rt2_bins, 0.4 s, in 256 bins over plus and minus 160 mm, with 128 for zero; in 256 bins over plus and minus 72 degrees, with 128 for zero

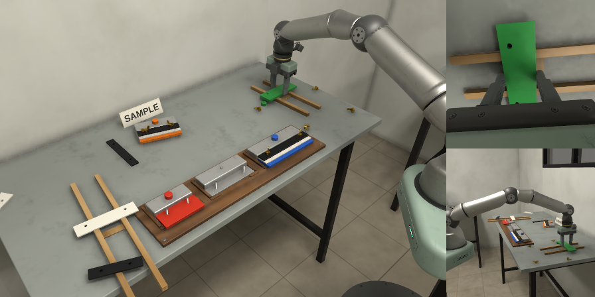R 496 -542 31, 0 -1 -100, -79 61 -1, 49. Camera 481 813 768, 13 -78 -61, -99 -17 0

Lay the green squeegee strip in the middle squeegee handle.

0 128 130 136 128 128 128 164
